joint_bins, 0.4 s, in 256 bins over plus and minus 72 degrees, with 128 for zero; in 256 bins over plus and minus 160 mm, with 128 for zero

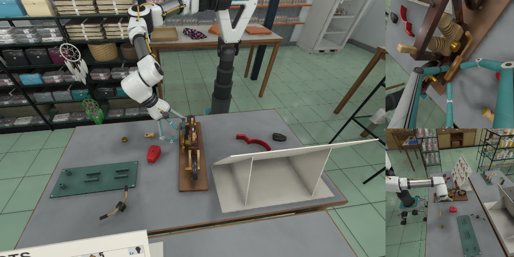R joints 78 58 -91 69 119 -70 96, 613 -389 857, 4 51 -86, -6 -86 -51, 38, tips 0 -7 200, 30 17 178, -30 17 178. Torso joints 394. Base. Camera 1154 -423 1411, -71 11 -69, 15 99 0

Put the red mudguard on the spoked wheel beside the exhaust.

139 133 128 127 129 116 129 57 128 126 128 128 128 128 128 128 128 129 128 128 128
